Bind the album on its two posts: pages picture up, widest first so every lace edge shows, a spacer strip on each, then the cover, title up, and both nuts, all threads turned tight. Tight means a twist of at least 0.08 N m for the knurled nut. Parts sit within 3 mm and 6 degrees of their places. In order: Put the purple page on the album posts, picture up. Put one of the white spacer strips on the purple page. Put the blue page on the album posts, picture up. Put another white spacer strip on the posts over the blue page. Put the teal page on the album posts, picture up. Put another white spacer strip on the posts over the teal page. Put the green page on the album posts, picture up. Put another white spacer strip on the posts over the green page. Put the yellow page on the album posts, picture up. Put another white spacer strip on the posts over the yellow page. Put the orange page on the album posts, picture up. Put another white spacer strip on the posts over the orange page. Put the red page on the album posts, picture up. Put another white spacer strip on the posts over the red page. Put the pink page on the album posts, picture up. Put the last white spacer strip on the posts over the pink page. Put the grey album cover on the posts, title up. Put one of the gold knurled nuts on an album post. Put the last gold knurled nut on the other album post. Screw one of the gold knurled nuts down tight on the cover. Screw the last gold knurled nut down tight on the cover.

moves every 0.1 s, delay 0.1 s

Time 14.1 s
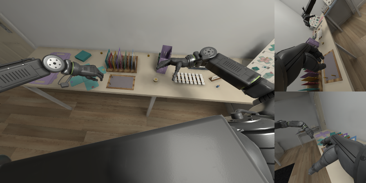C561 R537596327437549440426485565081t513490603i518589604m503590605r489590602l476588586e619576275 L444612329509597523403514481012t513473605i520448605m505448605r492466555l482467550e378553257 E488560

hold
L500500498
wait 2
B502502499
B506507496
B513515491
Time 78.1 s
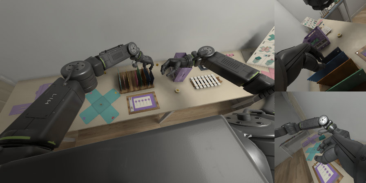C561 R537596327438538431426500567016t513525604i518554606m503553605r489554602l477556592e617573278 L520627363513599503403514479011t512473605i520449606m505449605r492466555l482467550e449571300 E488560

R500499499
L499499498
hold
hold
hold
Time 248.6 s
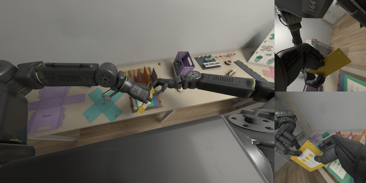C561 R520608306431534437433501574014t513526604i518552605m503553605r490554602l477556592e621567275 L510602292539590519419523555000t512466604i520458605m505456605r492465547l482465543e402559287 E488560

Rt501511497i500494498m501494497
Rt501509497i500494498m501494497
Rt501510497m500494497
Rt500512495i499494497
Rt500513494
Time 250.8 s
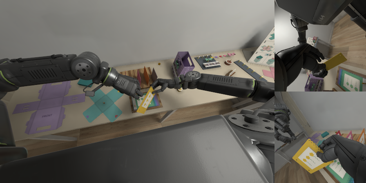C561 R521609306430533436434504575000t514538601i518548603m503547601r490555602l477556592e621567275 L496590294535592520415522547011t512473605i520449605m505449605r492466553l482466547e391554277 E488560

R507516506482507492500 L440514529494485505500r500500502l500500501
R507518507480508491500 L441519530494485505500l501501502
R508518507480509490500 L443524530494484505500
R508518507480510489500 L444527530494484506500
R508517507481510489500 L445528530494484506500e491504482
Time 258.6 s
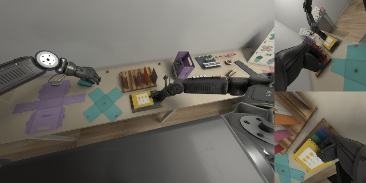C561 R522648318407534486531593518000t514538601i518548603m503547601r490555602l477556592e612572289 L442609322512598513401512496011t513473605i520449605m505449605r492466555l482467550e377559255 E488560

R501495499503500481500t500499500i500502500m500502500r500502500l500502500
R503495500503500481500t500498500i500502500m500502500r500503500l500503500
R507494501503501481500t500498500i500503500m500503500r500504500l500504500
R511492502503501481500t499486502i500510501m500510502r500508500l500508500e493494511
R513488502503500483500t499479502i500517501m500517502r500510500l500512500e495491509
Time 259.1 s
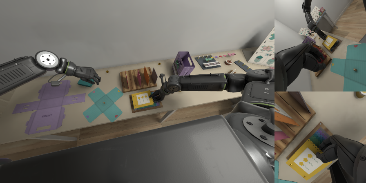C561 R524647318418556488554582521003t514535602i518551604m503550602r490558602l477559592e610571292 L442609322512598513401512496011t513473605i520449605m505449605r492466555l482467550e377559255 E488560

R512481501502500488500t499475503i500521502m500517503r500512500l501513500
R510475500502499493500t499478502i500518501m500517502r500512500l501511499
R508475502503494497500t500486501i500509500m500511501r500509500l501505499
R506479503505488498500l500503499
R505485505508483499500
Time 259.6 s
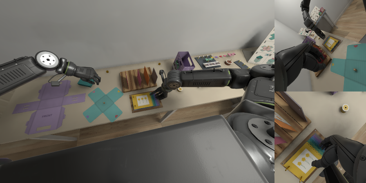C561 R529640319429570489566571524055t512506605i518575606m503573606r489574603l477575592e610567293 L442609322512598513401512496011t513473605i520449605m505449605r492466555l482467550e377559255 E488560

R505489506509480499500m500501500
R504491507510478499500i500501500
R504491507510477499500
R504492506510477499500t500499500
R504492506510477499500
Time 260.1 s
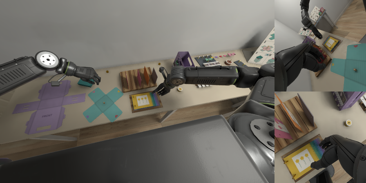C561 R531635322435573479557566550059t513504605i518576605m503575605r489576603l477577591e612564291 L442609322512598513401512496011t513473605i520449605m505449605r492466555l482467550e377559255 E488560

R503492506511477499500
R503492507511478499500
R503492507511478499500
R504492506510478498500
R503491506510477498500e504493497
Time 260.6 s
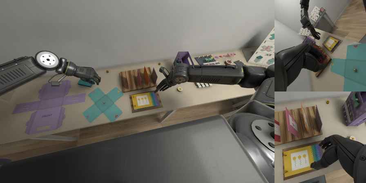C561 R532632325444577470537555575060t513503605i518576605m503575605r489576603l477577591e614563289 L442609322512598513401512496011t513473605i520449605m505449605r492466555l482467550e377559255 E488560

R503491506510477499500e503493497
R503491506511477499500
R503492506511478499500
R503492506511478499500
R503492506510478499500
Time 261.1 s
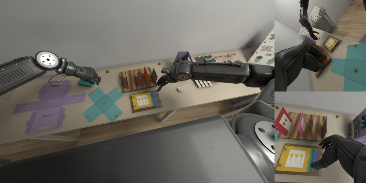C561 R534629327457583466511542590060t513503605i518576605m503575605r489576603l477577591e615561287 L442609322512598513401512496011t513473605i520449605m505449605r492466555l482467550e377559255 E488560

R503492506510477499500
R503492506510477499500
R503492506511478498500
R502491506511478499500
R502492505510478499500
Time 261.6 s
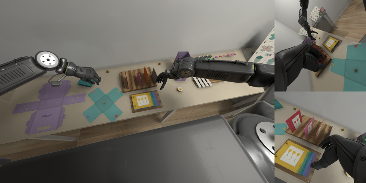C561 R536626330469589466481529594060t513503605i518576605m503575605r489576603l477577591e616560286 L442609322512598513401512496011t513473605i520449605m505449605r492466555l482467550e377559255 E488560

R503492506510477499500
R503492506510477498500
R503491506511477498500
R503492505511478499500
R503492505510478499500
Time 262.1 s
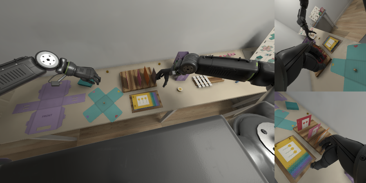C561 R537623333482594472452516586060t513503605i518576605m503575605r489576603l477577591e617559285 L442609322512598513401512496011t513473605i520449605m505449605r492466555l482467550e377559255 E488560

R503492505510477499500
R503492505510477499500
R503492505511477499500
R503492505511477499500
R503492505511477498500e499496503
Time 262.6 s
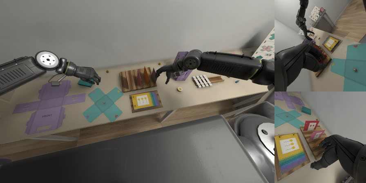C561 R539620336490598481427506568060t513503605i518576605m503575605r489576603l477577591e617558284 L442609322512598513401512496011t513473605i520449605m505449605r492466555l482467550e377559255 E488560

R503492505510478498500e498496504
R503492505510478498500e498496504
R503492505510477499500
R503492505510477499500
R503493505511477499500
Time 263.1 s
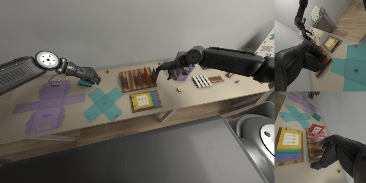C561 R540617339497600494409500542060t513503605i518576605m503575605r489576603l477577591e617557285 L442609322512598513401512496011t513473605i520449605m505449605r492466555l482467550e377559255 E488560

R503493505511477499500
R504493505511477499500
R504492505510477498500
R504492505510478498500
R503493504510479499500
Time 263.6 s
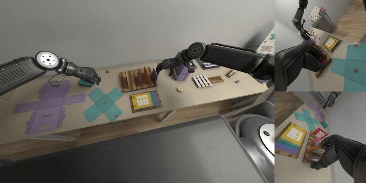C561 R542614342498600508401497510060t513503605i518576605m503575605r489576603l477577591e616557286 L442609322512598513401512496011t513473605i520449605m505449605r492466555l482467550e377559255 E488560

R503494504509481499500
R503495503507485499500
R502496502505489499500
R501497500503493499500
hold
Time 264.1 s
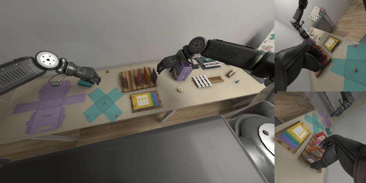C561 R543612344496598519401499484060t513503605i518576605m503575605r489576603l477577591e615557287 L442609322512598513401512496011t513473605i520449605m505449605r492466555l482467550e377559255 E488560

hold
hold
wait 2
Rt500497500i499504501m500490497r500495499l500499500
Rt500492500i497509500m501471484r500475491l502484502
Rt500489499i496511499m502465468r502460472l505463492
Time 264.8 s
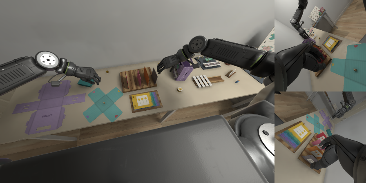C561 R543612344496598520402500481060t513501605i518578606m503570604r489573602l477576591e615557288 L442609322512598513401512496011t513473605i520449605m505449605r492466555l482467550e377559255 E488560

Rt500490498i496509498m502473465r502465460l506457471
Rr502483465l503473460
Rr501496479l501491469
Rm500499494l499502486
Rm500500495r500500496l501500496
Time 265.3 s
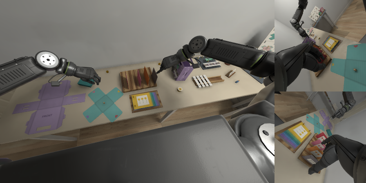C561 R543612344496598520402500481060t513490603i513589604m505537567r492534558l482532554e615557288 L442609322512598513401512496011t513473605i520449605m505449605r492466555l482467550e377559255 E488560

Rl501501497 B500498500
Rl501500498 B500492500
B500483500
R503500500l500500499 B501474500
R505501500500500501500 B501465500
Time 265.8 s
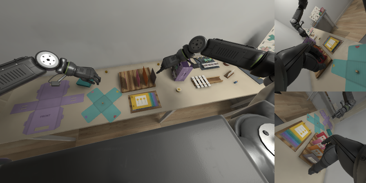C561 R543611344496598520402500481061t513490603i513589604m505537562r492534556l482533551e616557288 L443610322512598513401513496011t513473605i520449605m505449605r492466555l482467550e377559255 E488560

B501457500
B501451500
B502445500
B502440500
B502436500
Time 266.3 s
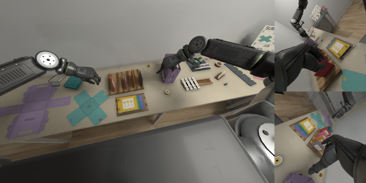C561 R543612344496598520402500481061t513490603i513589604m505537562r492534556l482533550e613557287 L442609322512598513401512496011t513473605i520449605m505449605r492466555l482467550e374559254 E488560

B502434500
B502433500
B502433500
B502434500
B502436500
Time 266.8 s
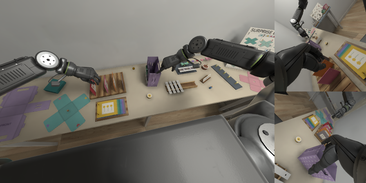C561 R543612344496598520402499481061t513490603i513589604m505537562r492534556l482533550e612557287 L442609322512598513401512496011t513473605i520449605m505449605r492466555l482467550e373559254 E488560

B502440500
R499499499 B501445500
B501451500
B501457500
B501465500
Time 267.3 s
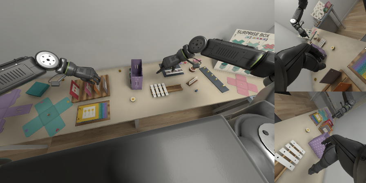C561 R543612344495598520402499481061t513490603i513589604m505537562r492534556l482533550e612557287 L442609322511598513401512496011t513473605i520449605m505449605r492466555l482467550e374559254 E488560

B501473500
B501482500
B500492500
hold
hold
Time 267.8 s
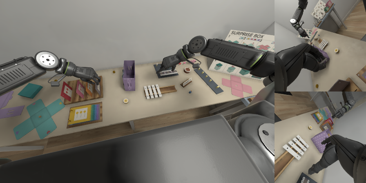C561 R542612344495598520402499481061t513490603i513589604m505537562r492534556l482533550e614557287 L441609322511599513401512496011t513473605i520449605m505449605r492466555l482467550e375559254 E488560

hold
hold
hold
hold
hold
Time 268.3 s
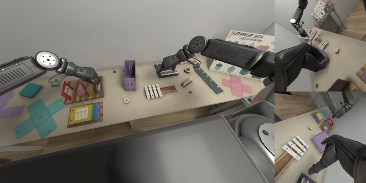C561 R543612344496598520402499481061t513490603i513589604m505537562r492534556l482533550e615557287 L442609322512598513401512496011t513473605i520449605m505449605r492466555l482467550e377559255 E488560

hold
R499509500498500500500t500508501i500496501
R498522502496500499500t500511497i499491500
R497537504494500499500t500515492i500489497
R496549506492500498500t500513487i500487489
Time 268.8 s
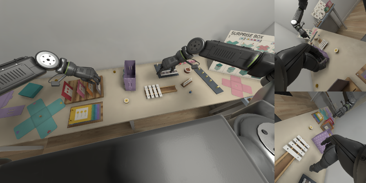C561 R543616345496598518402499481048t513499603i513582605m505537562r492534556l482533550e615558289 L442609322512598513401512496011t513473605i520449605m505449605r492466555l482467550e377559255 E488560

R496557507491500498500t500511489i500488487
R495561507490500497500t500511493i500490490
R495560507490500497500t501510498i501490496e473524524
R496554506491500498500t500505499i501490499e473523522
R497543503t501503500i501495500e478518517
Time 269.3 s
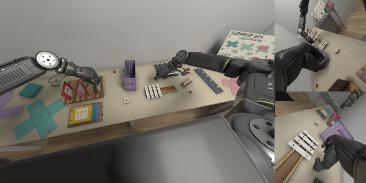C561 R541640348499600503402500481022t513516591i513564592m505537562r492534556l482533550e606567298 L442609322512598513401512496011t513473605i520449605m505449605r492466555l482467550e377559255 E488560

R499532501i501495500e485515510
R500519499e492509504
Rt500501500e496506502
R500502499t500503500i500499500
Rt500501499i500498499
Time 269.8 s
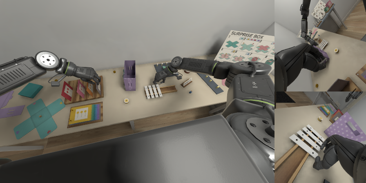C561 R541650348499600500402499481016t514518591i515557592m505537562r492534556l482533550e600572302 L442609322512598513401512496011t513473605i520449605m505449605r492466555l482467550e377559255 E488560

Rt500504499i500495499m500500498r500500498l500500499
Rt500500499i500499500m500500501r501500500l501500500
Rt500503499i500498499m500500499r500500499l500500499
Rt500500501i499503501m500500501r500500501l500500501
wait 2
R502505491500500499500i500501500
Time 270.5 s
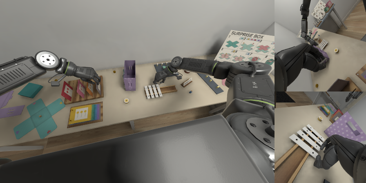C561 R541650348499600500402499481012t514522590i514556592m505537562r492534555l482533550e601572302 L442609322512598513401512496011t513473605i520449605m505449605r492466555l482467550e377559255 E488560

R504510484
R504514481
R503515485
R501514491
R501513496
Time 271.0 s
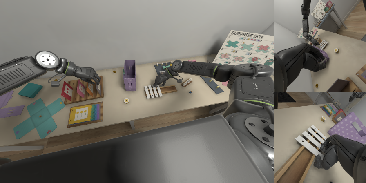C561 R542654344500600500402500481013t514521591i514557592m505537562r492534555l482533550e602573300 L442609322512598513401512496011t513473605i520449605m505449605r492466555l482467550e377559255 E488560

hold
hold
R500501499
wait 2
Rt500503500i500498501
Rt500505500i500496501
